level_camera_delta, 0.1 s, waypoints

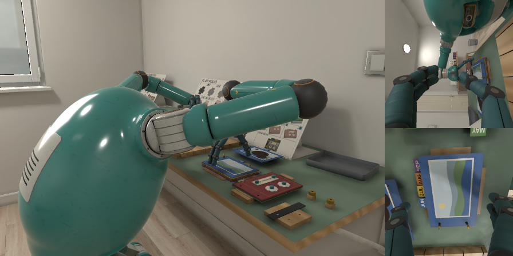R 137 333 929, 0 100 -1, -84 0 -54, 126, tips 0 -83 141, 12 81 142, -12 81 143. L 17 204 1164, 1 -3 -100, 9 100 -3, 39, tips 0 29 146, 12 -28 146, -12 -28 147. Base. Camera 378, 0 24 97, 100 0 0

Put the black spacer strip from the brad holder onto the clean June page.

R518467447500500500500t500500499i500500500m500500500 L500500499500500500499t500500500i500500501m500500500 B500500500
